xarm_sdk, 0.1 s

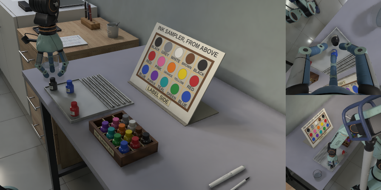R 262 297 837, 0 -1 -100, 72 70 0, 35, tips 0 -26 147, 22 13 146, -22 13 147. Base. Camera 479 -731 1343, 10 86 -51, 100 -9 4
arm.set_servo_cartesian([262.1, 296.6, 837.3, -179.7, 0.5, 134.3])
arm.set_gripper_position(211)
arm.move_thumb(0.0, -25.8, 146.7)
arm.move_index(22.0, 13.0, 146.5)
arm.move_middle(-22.0, 13.0, 146.6)
base.move(0.0, 0.0, 0.0)

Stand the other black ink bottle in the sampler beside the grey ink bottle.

arm.set_servo_cartesian([255.8, 305.9, 831.0, -179.8, 0.0, 134.3])
arm.move_thumb(0.0, -25.8, 146.8)
arm.move_index(22.2, 13.1, 146.5)
arm.move_middle(-21.9, 13.1, 146.5)
base.move(-0.1, 0.0, 0.0)
